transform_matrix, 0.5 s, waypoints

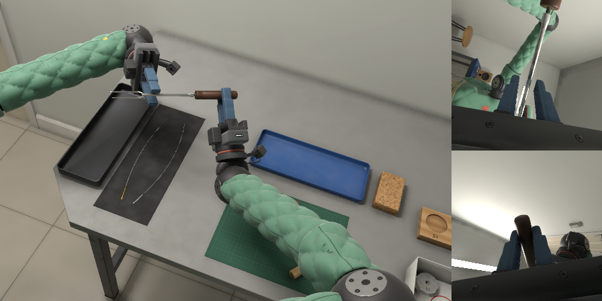R 836 -465 251, 82 29 49, 38 36 -85, 18. L 769 -319 281, -89 -45 11, 19 -12 97, 24. Camera 55 -527 1018, 63 3 -78, 16 -98 9
right matrix: 0.425 0.375 0.824 0.836 -0.885 0.363 0.291 -0.465 -0.190 -0.853 0.486 0.251; gripper: 0.018
left matrix: 0.424 0.187 -0.886 0.769 -0.885 -0.123 -0.450 -0.319 -0.193 0.975 0.113 0.281; gripper: 0.024

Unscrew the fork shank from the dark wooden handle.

right matrix: 0.425 0.375 0.824 0.835 -0.885 0.364 0.290 -0.465 -0.191 -0.853 0.486 0.252; gripper: 0.000
left matrix: 0.426 -0.694 -0.580 0.768 -0.885 -0.453 -0.107 -0.320 -0.189 0.559 -0.808 0.288
